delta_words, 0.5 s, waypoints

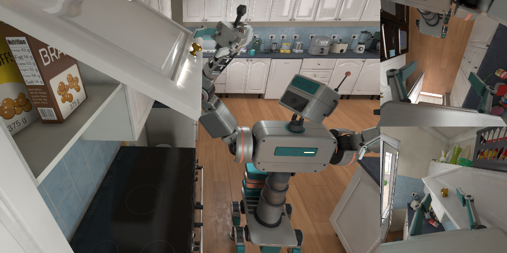R 51 129 642, -52 -6 -85, -72 -51 47, 76. L 748 580 655, 0 100 0, 100 0 -5, 144. Camera 1954, -1 54 84, 100 1 0

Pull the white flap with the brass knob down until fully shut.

R left 33 up 1 near 40 tipnear 3 cw 5 tipright 4 L near 1
